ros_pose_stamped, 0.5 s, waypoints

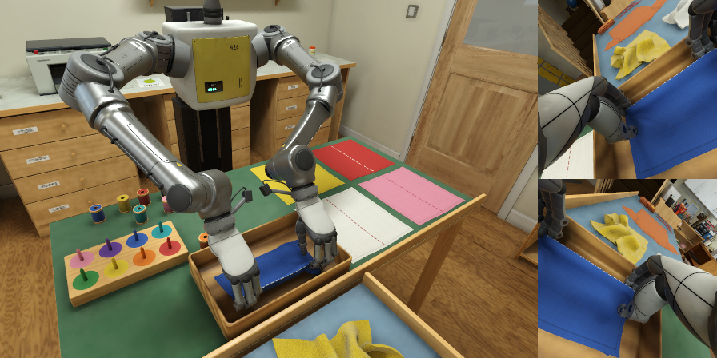R 783 -293 797, 0 0 -100, 100 -1 0, 28, tips 15 28 134, 25 73 135, 6 73 135, -11 73 131. L 784 -108 797, 0 0 -100, -100 0 0, 28, tips 15 -28 134, 25 -72 136, 7 -72 135, -11 -73 132. Base. Camera 1156 -494 1360, -69 47 -55, 55 84 4
right_pose: {position: {x: 0.7830, y: -0.2929, z: 0.7967}, orientation: {x: 0.712, y: 0.702, z: 0.000, w: 0.000}}
right_gripper: {position: 0.0285}
right_thumb: {thumb_x: 0.0149, thumb_y: 0.0284, thumb_z: 0.1342}
right_index: {index_x: 0.0248, index_y: 0.0731, index_z: 0.1351}
right_middle: {middle_x: 0.0064, middle_y: 0.0730, middle_z: 0.1349}
right_ring: {ring_x: -0.0112, ring_y: 0.0732, ring_z: 0.1312}
left_pose: {position: {x: 0.7841, y: -0.1083, z: 0.7966}, orientation: {x: 0.705, y: -0.709, z: 0.001, w: 0.002}}
left_gripper: {position: 0.0283}
left_thumb: {thumb_x: 0.0148, thumb_y: -0.0279, thumb_z: 0.1344}
left_index: {index_x: 0.0250, index_y: -0.0722, index_z: 0.1357}
left_middle: {middle_x: 0.0066, middle_y: -0.0724, middle_z: 0.1355}
left_ring: {ring_x: -0.0112, ring_y: -0.0729, ring_z: 0.1317}
base: {forward: 0.0000, left: 0.0000, turn_left: 0.000}

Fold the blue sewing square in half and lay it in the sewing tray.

right_pose: {position: {x: 0.7821, y: -0.2940, z: 0.7992}, orientation: {x: 0.712, y: 0.702, z: 0.000, w: 0.000}}
right_gripper: {position: 0.0484}
right_thumb: {thumb_x: 0.0127, thumb_y: 0.0174, thumb_z: 0.1337}
right_index: {index_x: 0.0248, index_y: 0.0844, index_z: 0.1351}
right_middle: {middle_x: 0.0065, middle_y: 0.0847, middle_z: 0.1349}
right_ring: {ring_x: -0.0113, ring_y: 0.0856, ring_z: 0.1313}
left_pose: {position: {x: 0.7843, y: -0.1079, z: 0.7989}, orientation: {x: 0.702, y: -0.712, z: 0.002, w: -0.002}}
left_gripper: {position: 0.0467}
left_thumb: {thumb_x: 0.0132, thumb_y: -0.0180, thumb_z: 0.1343}
left_index: {index_x: 0.0250, index_y: -0.0835, index_z: 0.1357}
left_middle: {middle_x: 0.0066, middle_y: -0.0836, middle_z: 0.1355}
left_ring: {ring_x: -0.0112, ring_y: -0.0842, ring_z: 0.1317}
base: {forward: 0.0001, left: 0.0001, turn_left: 0.000}
